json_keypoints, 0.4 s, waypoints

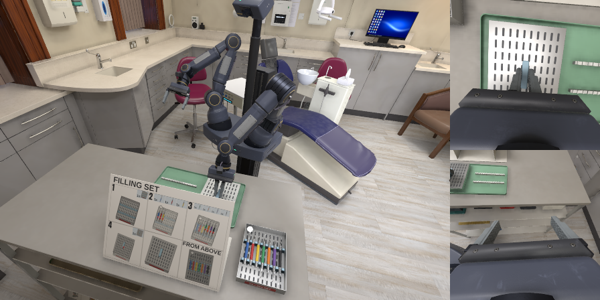R 298 -302 234, 74 20 -64, 38 -91 15, 110. L 522 221 42, 36 14 -92, 37 -93 0, 14. Base. Camera 1024 601 758, -65 -47 -60, -61 79 5
{"right": {"points": [208.6, -326.6, 310.3, 273.3, -243.1, 223.9, 322.3, -361.8, 243.6]}, "left": {"points": [479.1, 204.2, 152.7, 528.6, 205.6, 42.1, 516.1, 236.8, 42.0]}, "base": [0.0, 0.0, 0.000]}

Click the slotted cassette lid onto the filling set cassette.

{"right": {"points": [207.9, -326.6, 310.3, 272.8, -243.1, 224.1, 321.7, -361.8, 243.9]}, "left": {"points": [476.9, 265.5, 194.9, 523.7, 273.5, 84.2, 516.1, 292.1, 84.2]}, "base": [-0.1, 0.0, 0.000]}
